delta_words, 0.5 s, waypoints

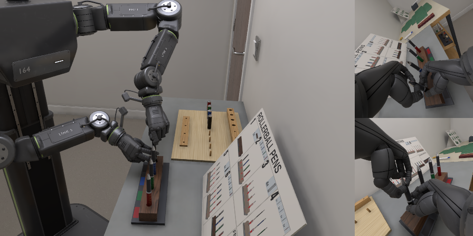R -65 544 786, 80 53 28, 32 0 -95, 7, tips 13 29 105, 21 48 106, 4 50 106, -9 36 47, -18 35 43. L -62 500 785, 4 100 5, -32 -4 95, 3, tips 18 -28 90, 15 -49 92, 5 -38 53, -8 -36 47, -18 -35 43. Base. Camera 616, 1 46 89, 100 -2 0

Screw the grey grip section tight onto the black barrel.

R left 1 cw 1 close 7t501518494i497490496m500492497r501499500l501499500 L left 1 down 1 away 3 tipnear 2 ccw 34 tipright 2 open 9t497505500i499493499m500500505r500502505l500502504 B500500500
